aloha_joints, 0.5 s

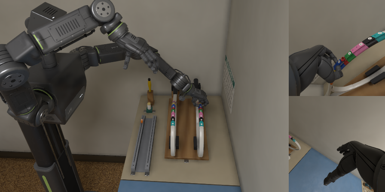R joints 161 31 -125 90 -60 76 -133, 483 -143 722, 0 0 -100, 100 0 0, 81, tips 13 -10 103, 18 89 104, 3 90 105, -11 90 102, -24 88 86. L joints 89 40 -112 78 48 -49 66, 670 279 272, 8 16 -98, -99 -12 -10, 2, tips 15 -28 90, 16 -47 91, 6 -37 52, -9 -36 47, -18 -35 43. Torso joints 891. Base. Camera 683 -836 1097, -23 80 -56, 97 22 -8
[1.560, 0.706, -1.958, 1.356, 0.833, -0.857, 1.159, 0.03, 0.015, -0.028, 0.090, 0.016, -0.047, 0.091, 0.006, -0.037, 0.052, -0.009, -0.036, 0.047, -0.018, -0.035, 0.043, 2.808, 0.534, -2.185, 1.571, -1.053, 1.322, -2.330, 1.00, 0.013, -0.010, 0.103, 0.018, 0.089, 0.104, 0.003, 0.090, 0.105, -0.011, 0.090, 0.102, -0.024, 0.088, 0.086, 0.891, 0.000, 0.000, 0.000]

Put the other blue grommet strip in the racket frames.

[1.560, 0.705, -1.958, 1.355, 0.833, -0.857, 1.160, 0.08, 0.014, -0.024, 0.090, 0.015, -0.050, 0.092, 0.005, -0.037, 0.052, -0.009, -0.036, 0.046, -0.018, -0.034, 0.044, 2.809, 0.534, -2.185, 1.571, -1.053, 1.322, -2.330, 1.00, 0.013, -0.010, 0.103, 0.018, 0.089, 0.104, 0.003, 0.090, 0.105, -0.011, 0.090, 0.102, -0.024, 0.088, 0.086, 0.891, 0.000, 0.000, 0.000]
